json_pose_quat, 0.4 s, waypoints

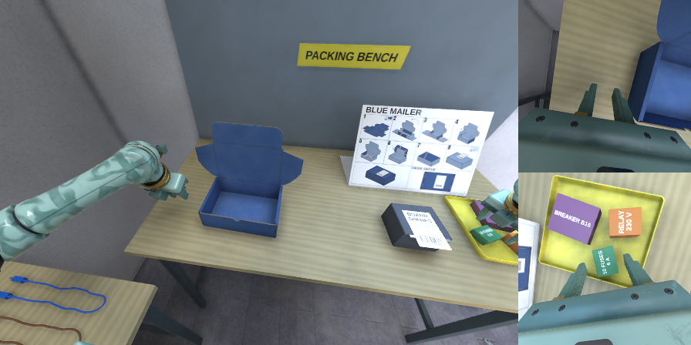R 536 -613 920, 17 -33 -93, -91 -40 -2, 67. L 481 325 950, 35 0 -94, 0 -100 0, 29. Base. Head 9 43. Camera 139 13 1407, 72 12 -68, 16 -99 0
{"right": {"position": [0.536, -0.613, 0.920], "rotation": [0.096, 0.821, -0.538, 0.164], "gripper": 0.067}, "left": {"position": [0.481, 0.325, 0.950], "rotation": [0.002, 0.984, -0.001, 0.180], "gripper": 0.029}, "base": [0.000, 0.000, 0.000], "head": [0.164, 0.748]}

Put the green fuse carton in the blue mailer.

{"right": {"position": [0.536, -0.613, 0.885], "rotation": [0.096, 0.821, -0.538, 0.165]}, "head": [0.156, 0.749]}
